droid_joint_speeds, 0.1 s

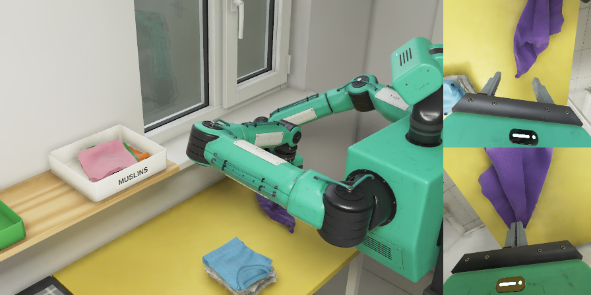R joints 88 20 -118 63 103 -65 52, 712 -161 813, -4 1 -100, 20 98 0, 2. L joints 95 9 -108 96 93 -73 68, 518 -56 912, 0 2 -100, -31 -95 -2, 70. Torso joints 649. Base. Camera -458 1077 1907, 65 -58 -49, -67 -75 0

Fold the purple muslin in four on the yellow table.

[-0.02, 0.00, 0.00, -0.01, 0.00, 0.02, -0.01, 1.00, -0.03, -0.30, -0.14, -0.40, 0.05, 0.11, 0.03, 0.36, 0.012, 0.000, 0.000, 0.00]
